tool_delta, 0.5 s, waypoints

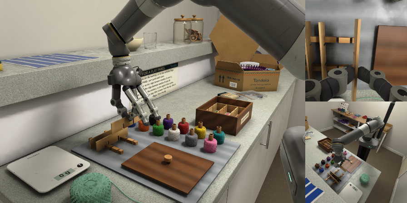R -90 304 773, 8 100 -6, 81 -10 -59, 0, tips 0 -13 175, 30 105 171, 0 9 178, -30 105 171. Base. Camera 442, 0 31 95, 100 1 0

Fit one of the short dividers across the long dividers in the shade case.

R506503492499500500500t500509496i500491504m500486494r500493504 B500500500
